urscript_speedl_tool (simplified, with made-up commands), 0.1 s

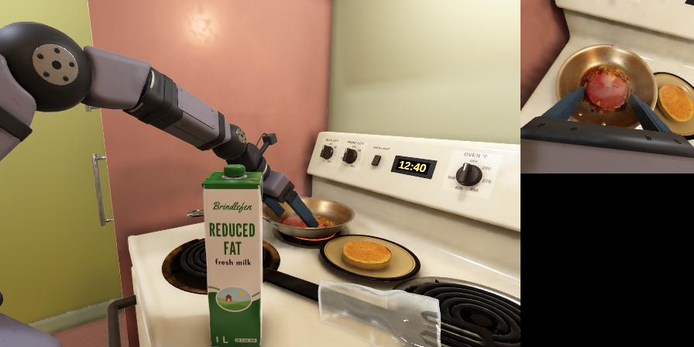R 86 251 665, 54 73 41, 60 0 -80, 109. Camera 299, 0 20 98, 100 1 0

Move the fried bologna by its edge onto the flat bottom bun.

speedl(in_tool([-0.007, 0.006, 0.020, 0.00, 0.00, 0.00]), a=5)
rq_move(38)
